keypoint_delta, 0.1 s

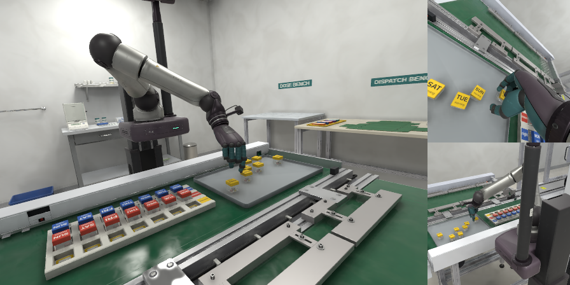R 55 221 656, 0 100 0, 49 0 -87, 21, tips 15 21 125, 15 72 126, 6 43 74, -10 39 65, -21 39 59. Base. Camera 286, -2 21 98, 100 8 0

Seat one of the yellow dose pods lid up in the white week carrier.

R530502522505500495498499501t500500500i500500500m500500500r500501500l500500500 B500500500
